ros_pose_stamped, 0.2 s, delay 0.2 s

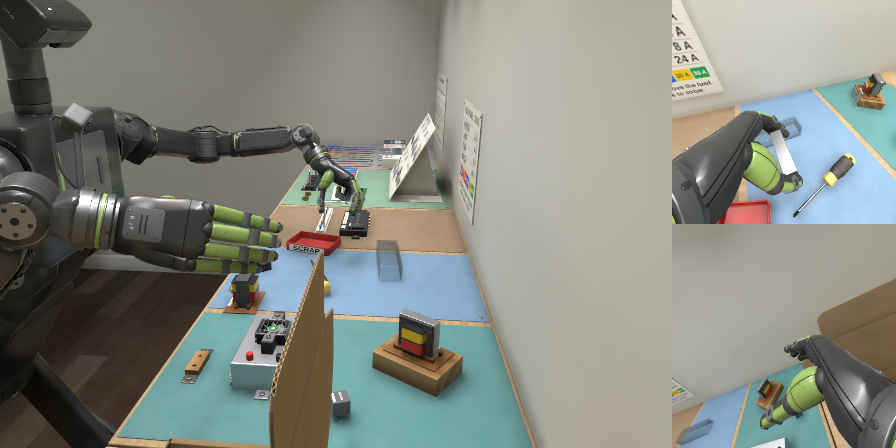R 476 -306 335, 43 80 -41, 90 -42 11, 96, tips 15 -12 123, 21 106 124, 4 106 125, -13 107 122, -28 104 102. L 530 363 151, -2 -57 -82, -100 2 1, 62, tips 16 -7 124, 24 -82 125, 6 -86 125, -10 -43 56, -22 -42 51. Base. Camera 666 -892 551, -11 94 -33, 99 11 0
right_pose: {position: {x: 0.4761, y: -0.3061, z: 0.3354}, orientation: {x: -0.693, y: -0.474, z: -0.481, w: 0.251}}
right_gripper: {position: 0.0960}
right_thumb: {thumb_x: 0.0149, thumb_y: -0.0120, thumb_z: 0.1231}
right_index: {index_x: 0.0211, index_y: 0.1056, index_z: 0.1242}
right_middle: {middle_x: 0.0039, middle_y: 0.1063, middle_z: 0.1253}
right_ring: {ring_x: -0.0125, ring_y: 0.1067, ring_z: 0.1216}
right_little: {little_x: -0.0281, little_y: 0.1044, little_z: 0.1022}
left_pose: {position: {x: 0.5295, y: 0.3630, z: 0.1513}, orientation: {x: 0.668, y: -0.683, z: 0.205, w: 0.215}}
left_gripper: {position: 0.0622}
left_thumb: {thumb_x: 0.0156, thumb_y: -0.0070, thumb_z: 0.1244}
left_index: {index_x: 0.0245, index_y: -0.0821, index_z: 0.1253}
left_middle: {middle_x: 0.0058, middle_y: -0.0864, middle_z: 0.1251}
left_ring: {ring_x: -0.0098, ring_y: -0.0426, ring_z: 0.0563}
left_little: {little_x: -0.0220, little_y: -0.0417, little_z: 0.0509}
base: {forward: 0.0000, left: 0.0000, turn_left: 0.000}

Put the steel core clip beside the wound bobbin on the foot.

right_pose: {position: {x: 0.4760, y: -0.3062, z: 0.3354}, orientation: {x: -0.693, y: -0.474, z: -0.481, w: 0.251}}
left_pose: {position: {x: 0.4835, y: 0.2983, z: 0.1546}, orientation: {x: 0.488, y: -0.819, z: 0.148, w: 0.262}}
left_gripper: {position: 0.0473}
left_thumb: {thumb_x: 0.0150, thumb_y: -0.0280, thumb_z: 0.1224}
left_index: {index_x: 0.0233, index_y: -0.0759, index_z: 0.1252}
left_middle: {middle_x: 0.0058, middle_y: -0.0734, middle_z: 0.1231}
left_ring: {ring_x: -0.0099, ring_y: -0.0420, ring_z: 0.0565}
left_little: {little_x: -0.0216, little_y: -0.0417, little_z: 0.0509}
base: {forward: 0.0002, left: 0.0002, turn_left: 0.000}
